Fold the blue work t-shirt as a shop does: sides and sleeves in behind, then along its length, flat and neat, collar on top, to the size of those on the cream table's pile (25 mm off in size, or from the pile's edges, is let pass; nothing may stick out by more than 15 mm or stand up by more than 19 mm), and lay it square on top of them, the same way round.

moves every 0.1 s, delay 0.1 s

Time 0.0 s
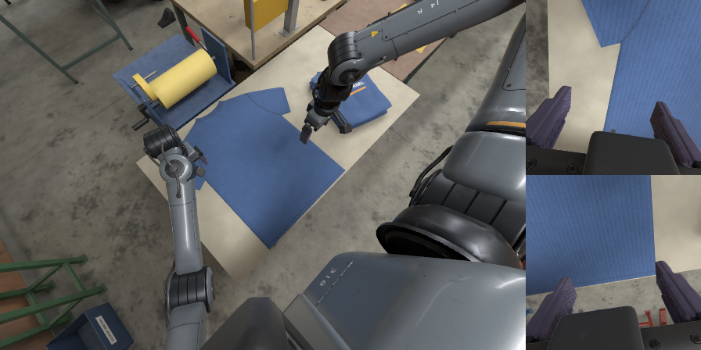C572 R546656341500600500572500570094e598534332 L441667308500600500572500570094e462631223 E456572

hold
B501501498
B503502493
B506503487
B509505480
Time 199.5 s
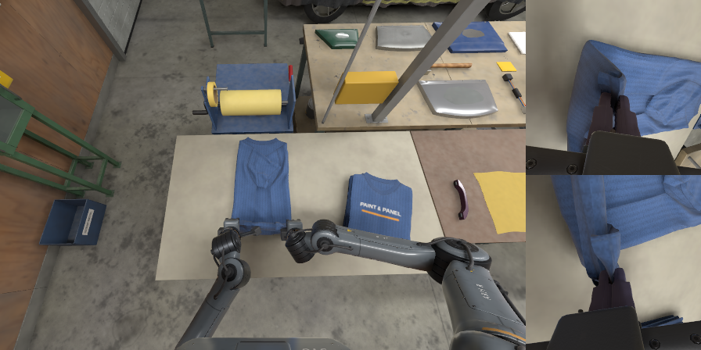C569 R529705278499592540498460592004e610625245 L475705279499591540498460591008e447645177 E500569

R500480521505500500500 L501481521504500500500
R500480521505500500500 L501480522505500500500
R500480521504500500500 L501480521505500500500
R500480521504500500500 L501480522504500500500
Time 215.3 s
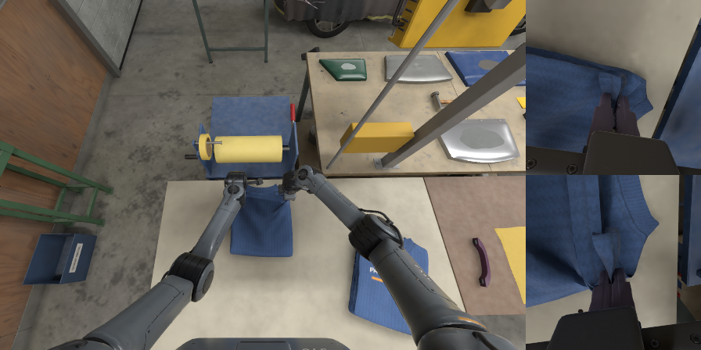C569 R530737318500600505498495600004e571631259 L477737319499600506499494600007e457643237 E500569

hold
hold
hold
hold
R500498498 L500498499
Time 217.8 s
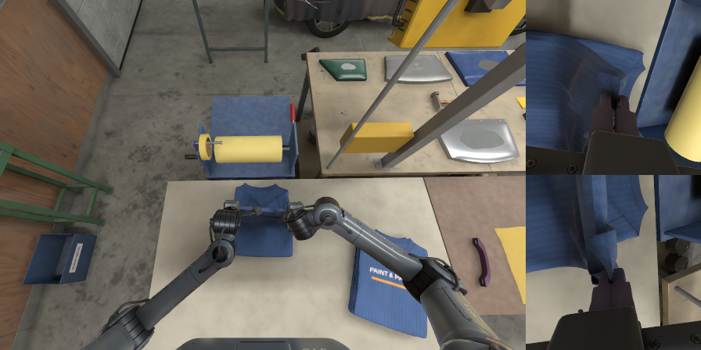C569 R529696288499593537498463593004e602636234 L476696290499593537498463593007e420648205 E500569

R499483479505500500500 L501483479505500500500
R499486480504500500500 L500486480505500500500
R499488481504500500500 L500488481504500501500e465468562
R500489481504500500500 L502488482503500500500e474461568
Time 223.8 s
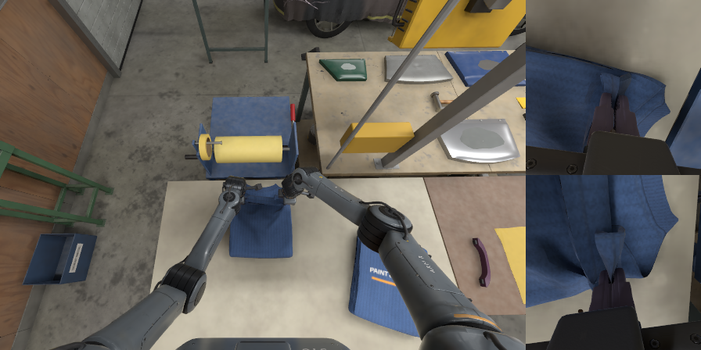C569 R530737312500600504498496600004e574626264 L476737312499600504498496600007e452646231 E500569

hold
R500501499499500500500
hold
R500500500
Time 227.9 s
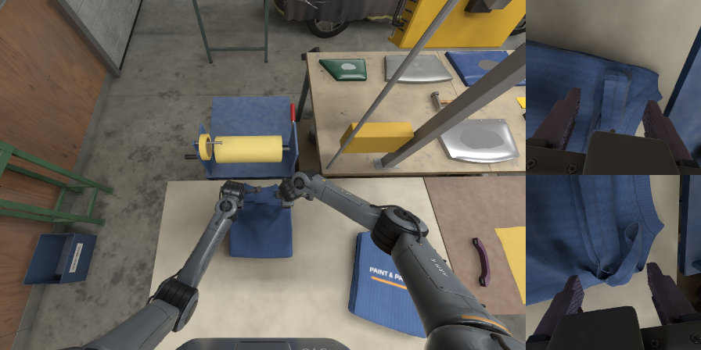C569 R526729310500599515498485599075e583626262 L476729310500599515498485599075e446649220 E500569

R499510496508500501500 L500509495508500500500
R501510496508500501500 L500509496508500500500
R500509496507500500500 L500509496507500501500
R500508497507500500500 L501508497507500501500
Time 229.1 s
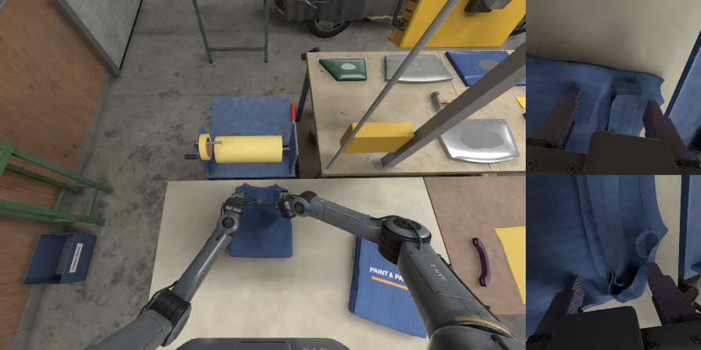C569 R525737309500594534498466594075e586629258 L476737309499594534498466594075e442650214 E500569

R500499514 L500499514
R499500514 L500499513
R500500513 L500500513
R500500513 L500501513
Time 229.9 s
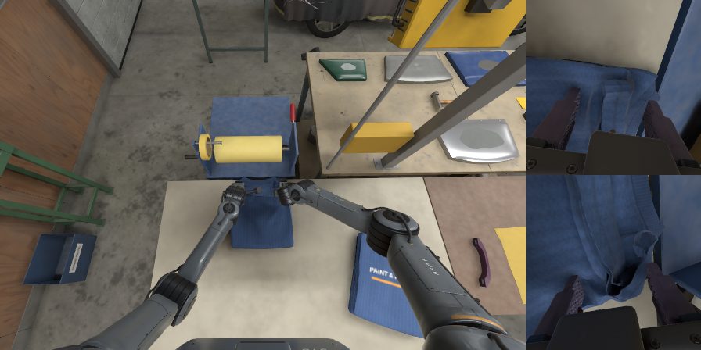C569 R525737321500594534498466594075e579627262 L475737320499594534498466594075e446648225 E500569

R500499514 L500499514
R500500514 L500500513
R500500511 L500500511
R500500509 L500499509
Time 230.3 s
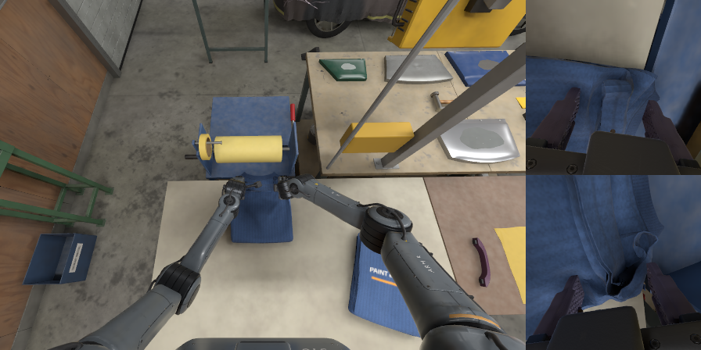C569 R525737327500594534498466594075e575626264 L475737326499594534498466594075e448646231 E500569

R499500507 L500499506
R499500505 L500500505
L500500503
hold
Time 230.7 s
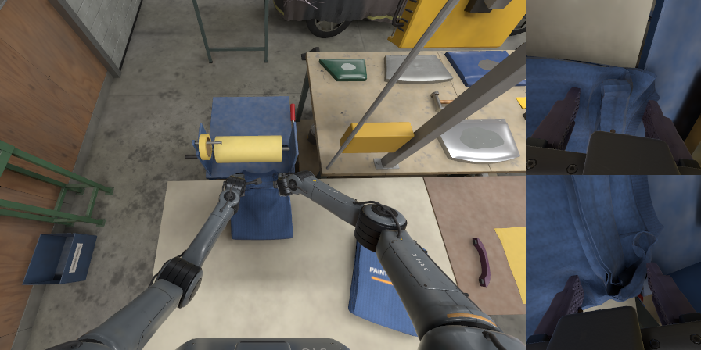C569 R525737330500594534498466594075e572626265 L475736330499594534499466594075e449645234 E500569

hold
hold
R501493499 L500496500
R501485498499500501500 L500491499499500500500
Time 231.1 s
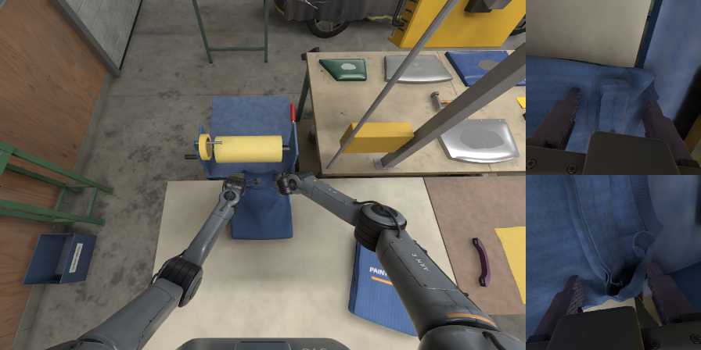C569 R525736330500594534498466594075e572626265 L475736330499594534498466594075e449645234 E500569

R502477496497500501500 L501486498498500500500e494502494
R502474494496500500500 L501483498e493503494
R501483496 L500489499499500500500e492501498
L500497499e491500503
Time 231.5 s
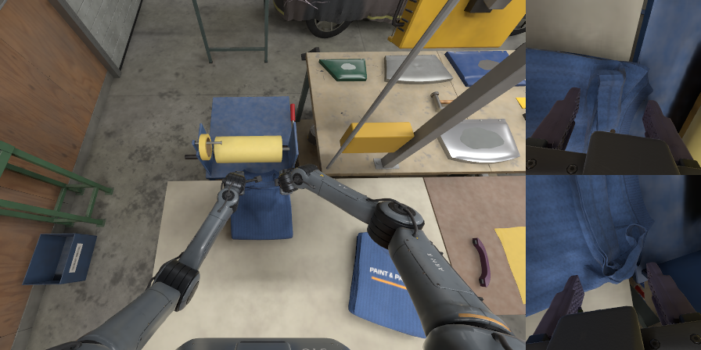C569 R525726329499595530498470595075e580623266 L476730329499595532498468595075e447646232 E500569

R500499498500500500460 L500499500500500500485e490499504
R506489492498500500460 L501493498499500500500e493500500
R515478484496500500460 L503487496497500500500e498501497
R525474477496500500500 L509487493495500500500e503501498
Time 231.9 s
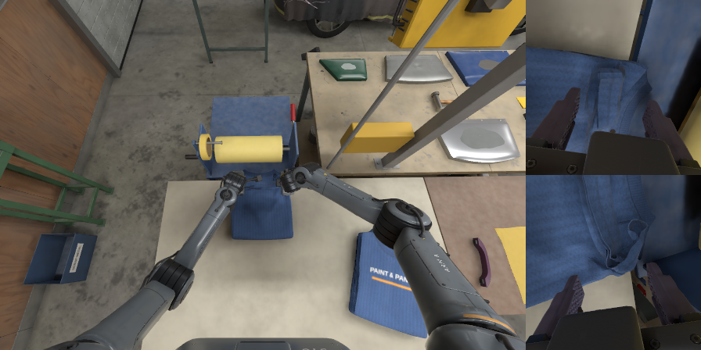C569 R527723326499596528498472596075e583623266 L476728328499595531498469595075e443646233 E500569

R533476471496500500460e543490489 L513491492494500500500e506499501
R537480468496500500463e543488486 L518494491494500500500
R538484468496500500500 L522494492494500500500
R536487468496500500500 L524495492494500500500
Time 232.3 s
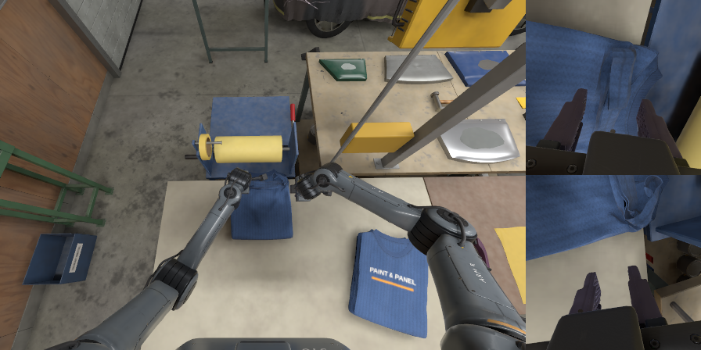C569 R542712313499597523498477597027e601618261 L482724325499597523498477597060e445646233 E500569

R534489468496500500500 L525497491495500500500
R534491468496500500500 L523499491494500500500
R534492467496500500500 L521500492493500500500
R531494470497500500500 L518501494493500500500
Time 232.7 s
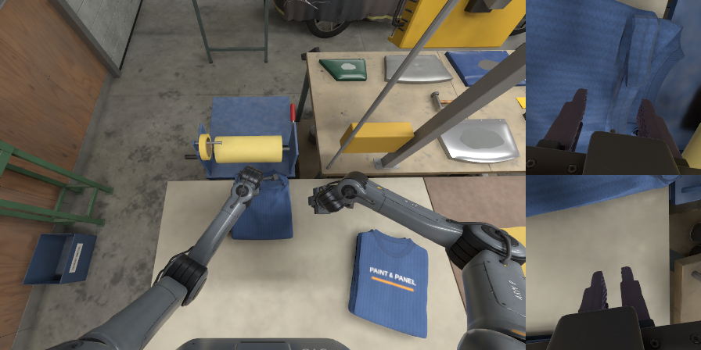C569 R557707299499598518498482598020e617613252 L493723321499599513498487599060e452644235 E500569

R526497475498500500500 L514502495493500500500
R519499481498500500500 L510503496495500499500
R513499486 L507502498497500499500
R507499493499500500500 L503501498498500500500
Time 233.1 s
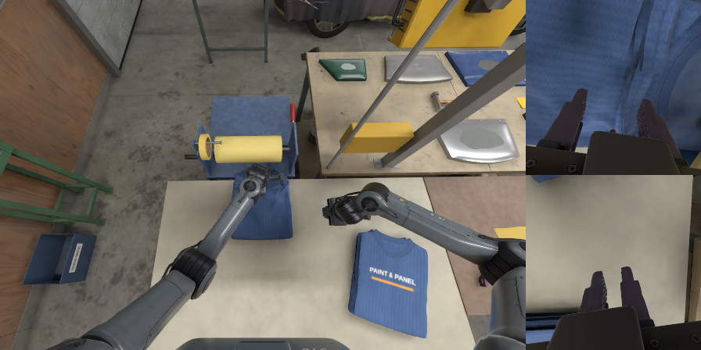C569 R568706289499599515498485599020e627608243 L499723319500600505498495600060e458642239 E500569

hold
hold
hold
hold
Le496500503
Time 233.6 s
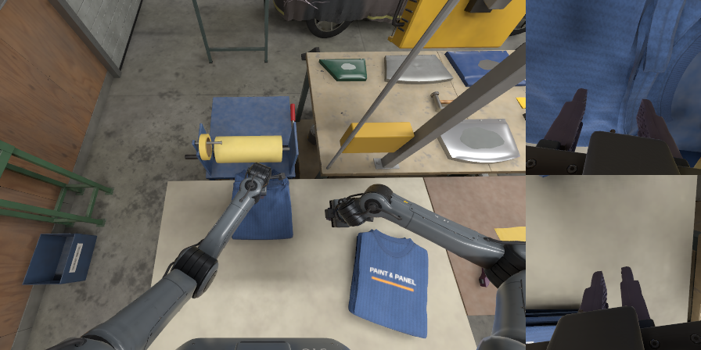C569 R569706288499599514498486599020e629607242 L499723319500600504498496600060e459641240 E500569

hold
Le492499505
L500501500
Le494499505
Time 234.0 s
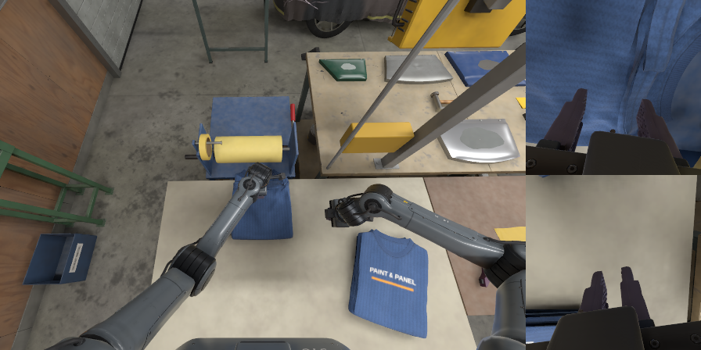C569 R569706288499599514498486599020e628607242 L499724319500600504498496600060e457641241 E500569

hold
hold
R500500500
hold
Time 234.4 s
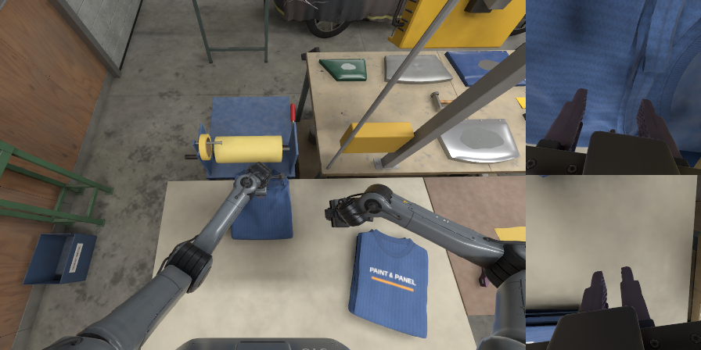C569 R569706288499599514498486599020e628607242 L499724319500600504498496600060e455641243 E500569

hold
B496498500
B485492500
B472485500
B461479500
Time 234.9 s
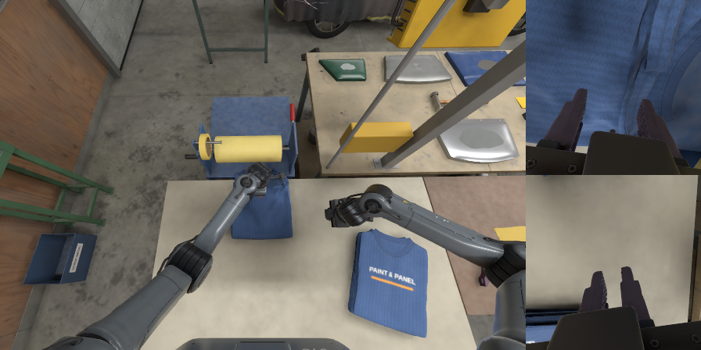C569 R568706288499599514498486599020e629607241 L499723319500600504498496600060e455641242 E500569

B454475500
B450473501
B449473501
B452475500
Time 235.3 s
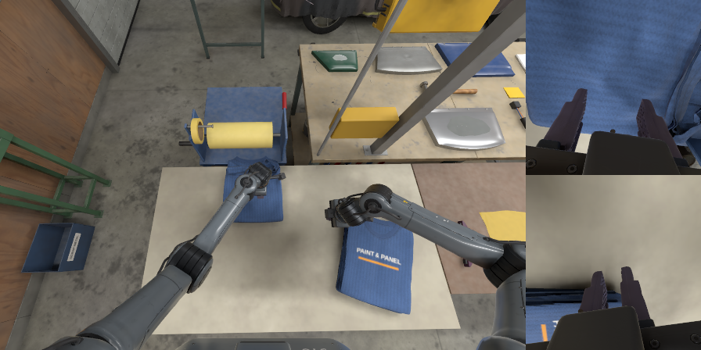C569 R569706288499599514498486599020e628607242 L499724319500600504498496600060e455641243 E500569

B459479500
B469484500
B481490500
hold
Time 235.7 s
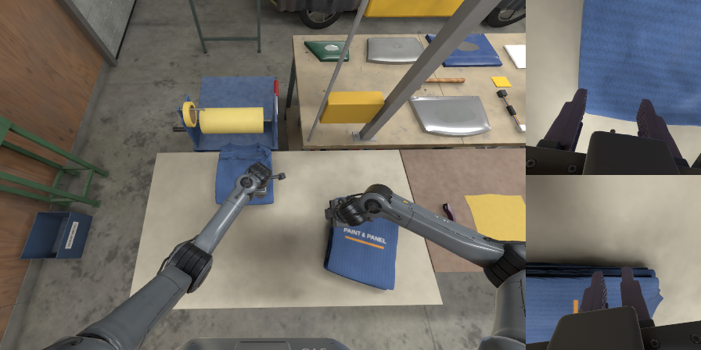C569 R569706287499599514498486599020e628607242 L499724318500600504498496600060e455641243 E500569

hold
hold
hold
hold
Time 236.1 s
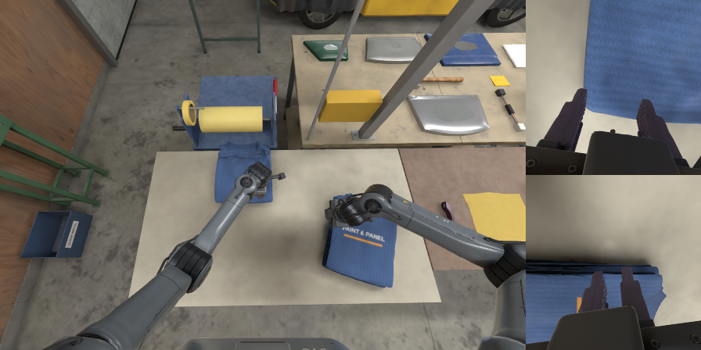C569 R569706288499599514498486599020e629607242 L499724319500600504498496600060e455641243 E500569

hold
hold
R500503500 L500503500
R500510500e500509500 L500510500e500509500
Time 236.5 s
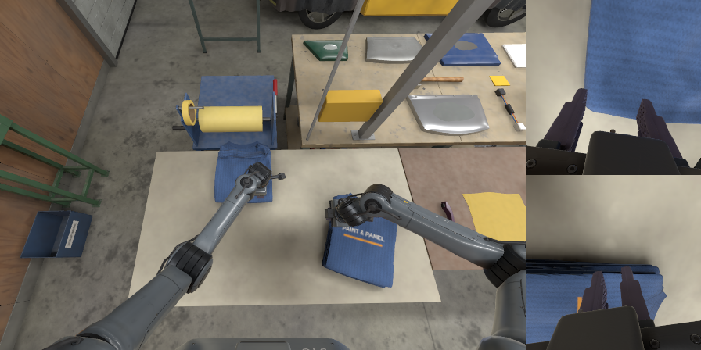C569 R569706288499599514498486599020e628607242 L499724319500600504498496600060e455641243 E500569

R500518500e500518500 L500517500e500518500
R500521499e500521500 L500521499e500522500
R500518500e501520500 L500519500e500521499
R500512500e501514500 L500512501e499516499
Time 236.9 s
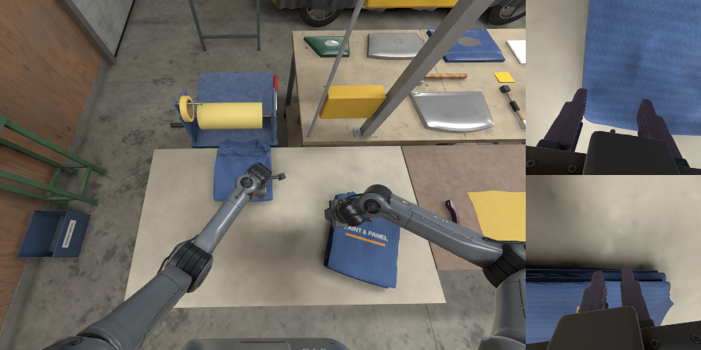C569 R569707287499599514498486599020e628606242 L499724319500600504498496600060e455639243 E500569

L500504500
R500500501
hold
hold
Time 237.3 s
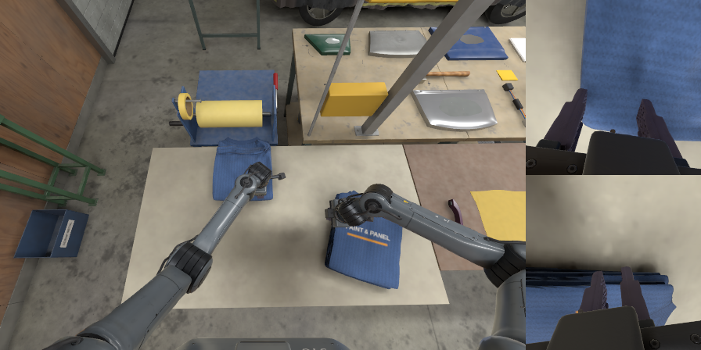C569 R569706288499599514498486599020e629607242 L499723319500600504498496600060e455641243 E500569

hold
L500503501
L500506502499500500500
L500509503
L500511504499500500500
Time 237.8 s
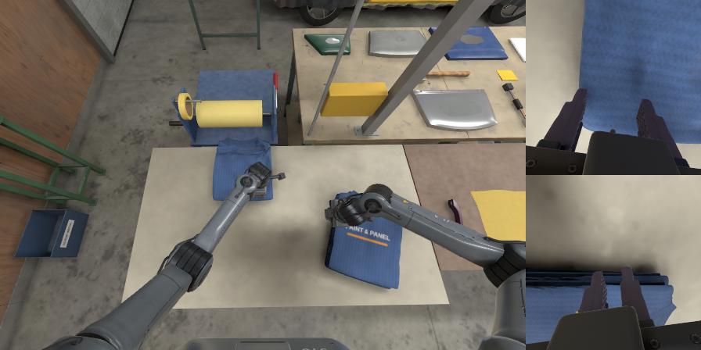C569 R569706288499599514498486599020e628607242 L499725319500600503498497600060e456640244 E500569

L500512504498500500500
L500511504
L500509503499500500500
L499507500
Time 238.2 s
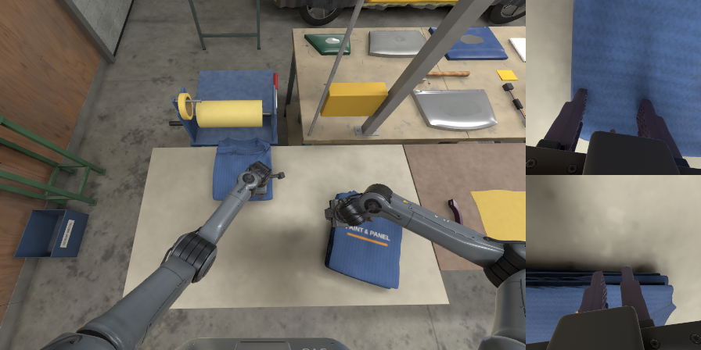C569 R569706288499599514498486599020e628607242 L499730321500600501498499600060e459636249 E500569

L500503498500501500500
L500502493500502500500
L500502488500504500500
L500502483500505500500
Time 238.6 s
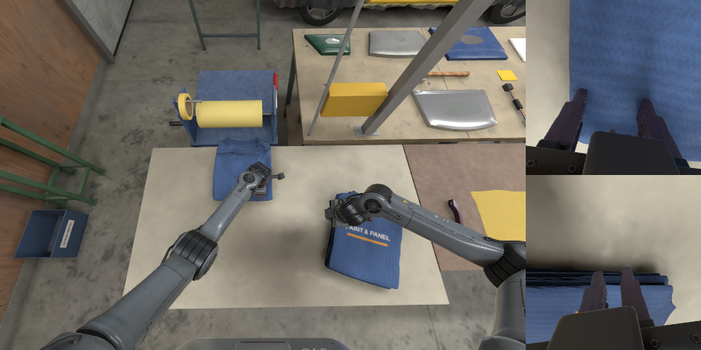C569 R569706288499599514498486599020e628607242 L499731320500600500499500600059e459636249 E500569

L500503478500505500500
L500502474499506500500
L501502472499506500500
L500503472500506501500
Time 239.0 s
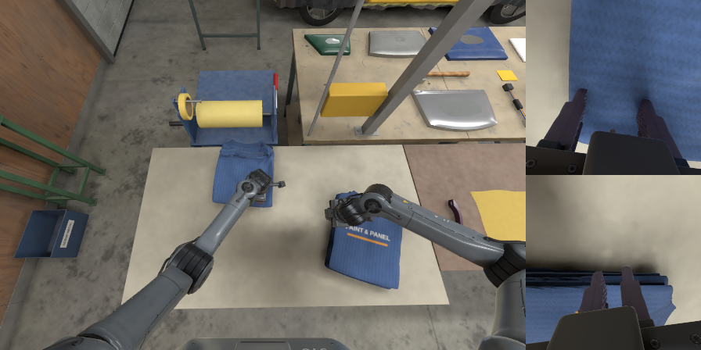C569 R569706288499599514498486599020e628607242 L499731312500600500508500600059e455641241 E500569

L501502471500506501500
L502502471499506500500
L502502471499505500500
L502502472500504500500
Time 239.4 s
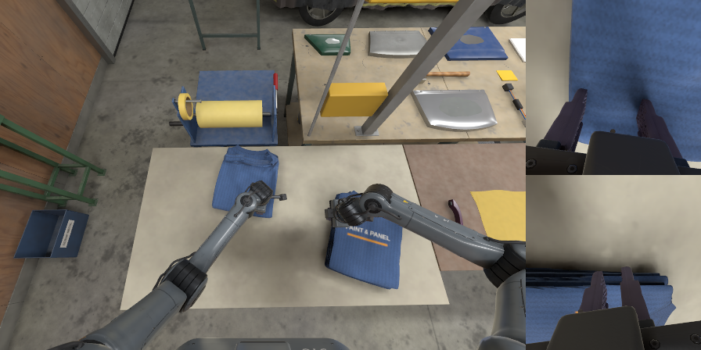C569 R569706288499599514498486599020e628607242 L500731301500600500516500599059e451646231 E500569

L503502471500504500500e489505482
L503502471499504500500e489504484
L502502472499504500500
L502502471500504500500
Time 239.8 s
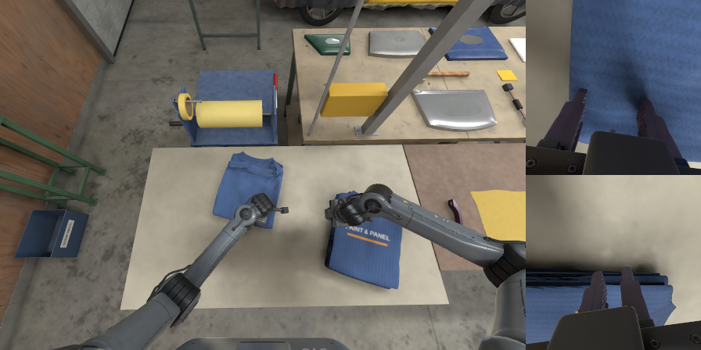C569 R569706288499599514498486599020e628607242 L501731289500600500522500597059e447648223 E500569

L502502471500504500500
L501502473499504500500
L500502477499504500500
L500502481500503500500
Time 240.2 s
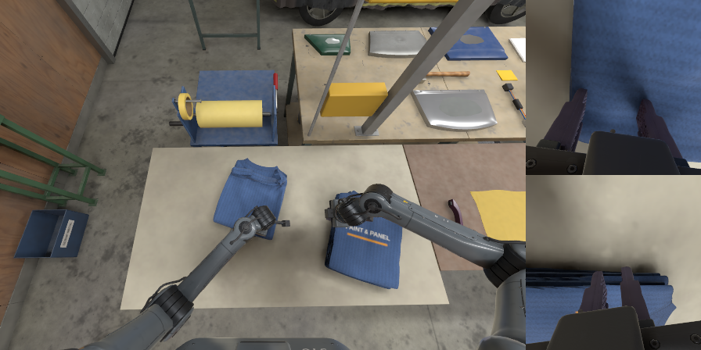C569 R569706288499599514498486599020e628607242 L502731278500600500528500596059e443650216 E500569

L499502485500502500500
L499502489
L500502493499501500500
hold
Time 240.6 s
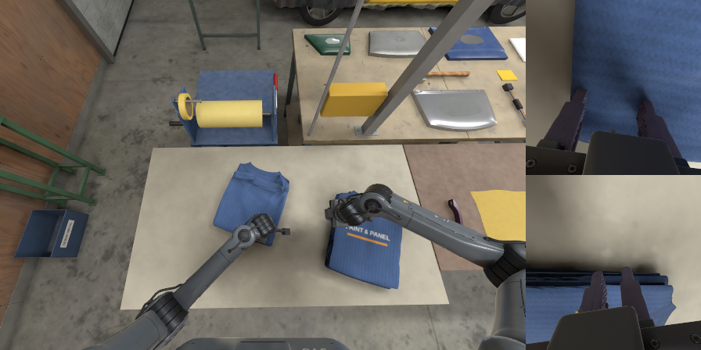C569 R569706288499599514498486599020e628607242 L502731272500600501531499595060e440650212 E500569

hold
hold
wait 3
L499502494500501500500
L499502491
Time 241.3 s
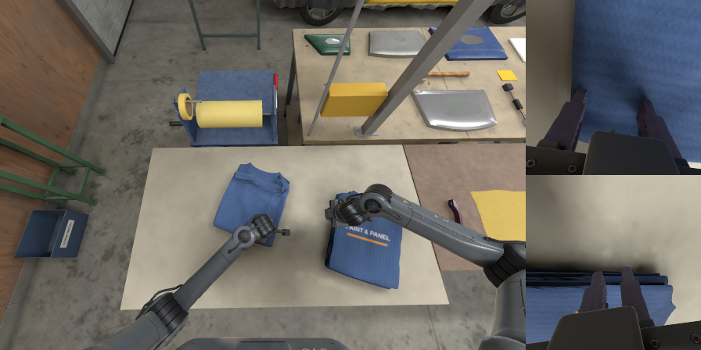C569 R569706288499599514498486599020e628607242 L502732272500600500532500595060e440650212 E500569

L499502489500502500500
L498501487
L497501484499503500500
L497502482499504500500
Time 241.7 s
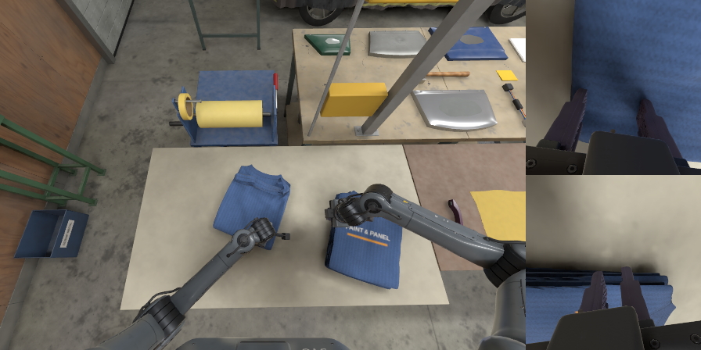C569 R569706288499599514498486599020e628607242 L502731269500600501534499594060e438650210 E500569

L496502480500504500500
L494502478500505501500
L492502475500506501500
L490502473499507500500
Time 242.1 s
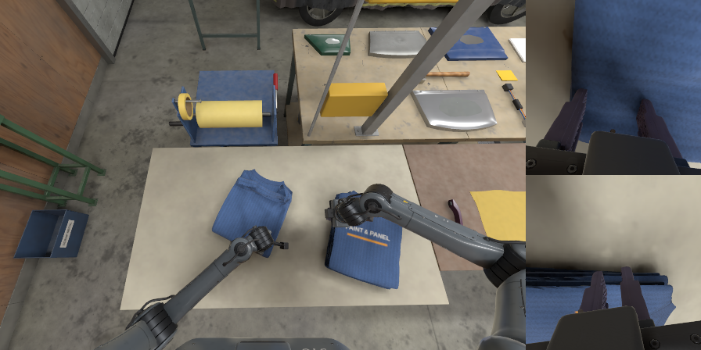C569 R569706288499599514498486599020e628607242 L500731261500600500540500592060e433650206 E500569

L488502472499508500500
L486502473500509500500
L483501474500510500500e475495492
L481501475499510500500e475494492
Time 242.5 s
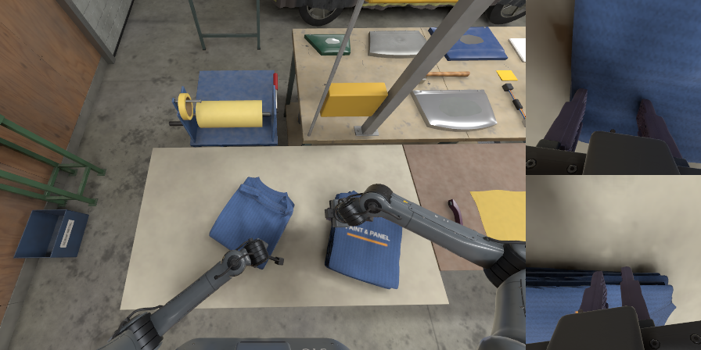C569 R569706288499599514498486599020e628607242 L495732250500600501550499586060e425649201 E500569

L479502476499510500500
L478502478499510500500
L475501480500511501500
L474501482500512501500
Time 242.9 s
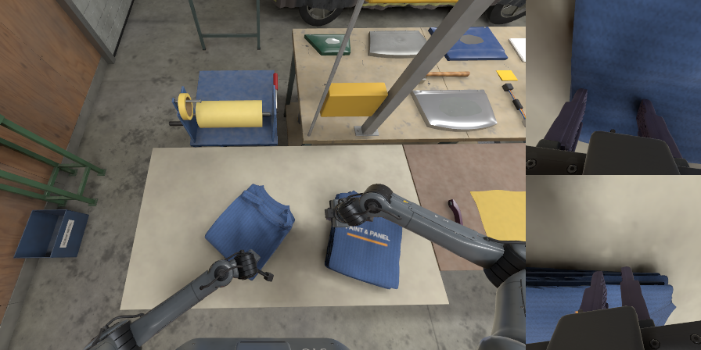C569 R569706288499599514498486599020e628607242 L487731241500600500563500578060e414646197 E500569

L473502485499512500500
L472501486499512500500
L470501488500513500500
L470501490500513500500e473486504
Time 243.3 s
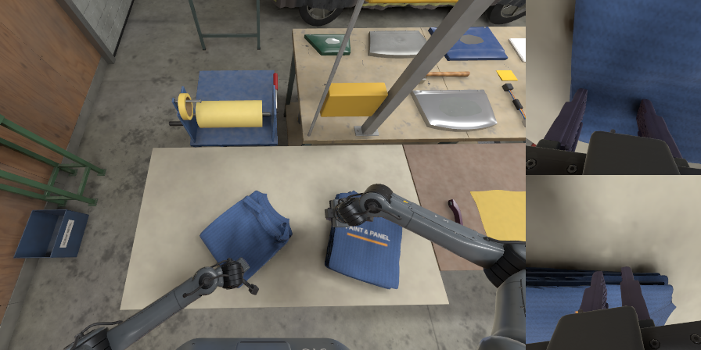C569 R569706288499599514498486599020e628607242 L476731235500600500576500565060e403641195 E500569

L470501492500513500500e475486505
L470501495500513500500e477485504
L469501496499513501500e478485505
L469501499499513501500
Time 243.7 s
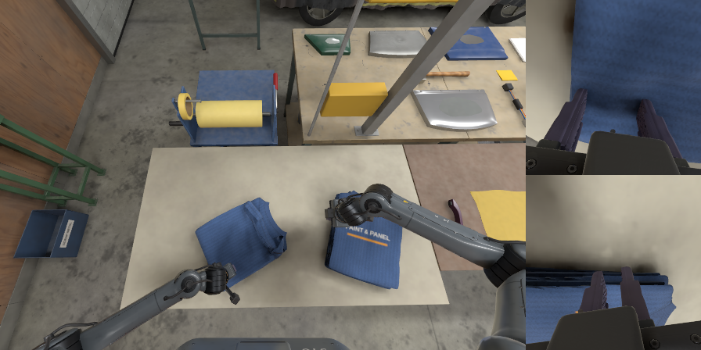C569 R569706288499599514498486599020e628607242 L463731232500600501587499549060e392635197 E500569

L469501502500513500500
L470501503500513500500
L470501505500514500500
L471501508500514500500
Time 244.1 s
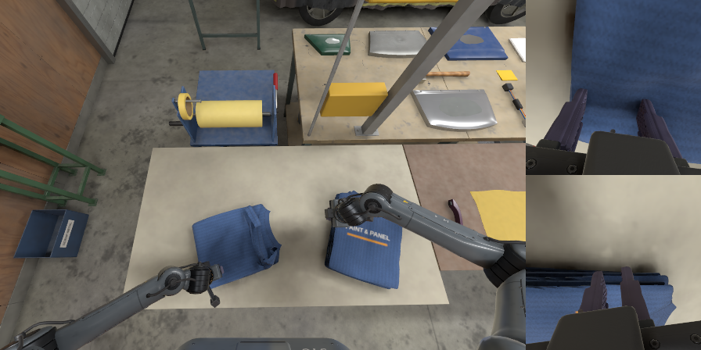C569 R569706288499599514498486599020e628607242 L450731232500600500595500531060e383628200 E500569

R500500500 L472501511500513501500
L473501513499513501500
L475501515499514500500
L475501517500515500500
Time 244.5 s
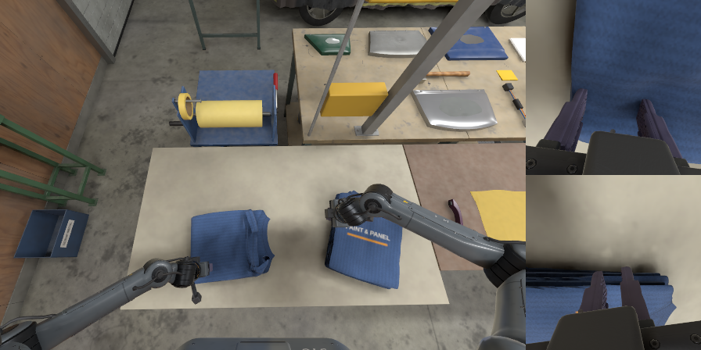C569 R569706288499599514498486599020e628607242 L438731237500600500599500511060e377623204 E500569

L477501519500514500500
L479501521500514500500
L481500524500514500500e496494516
L482501525500514501500
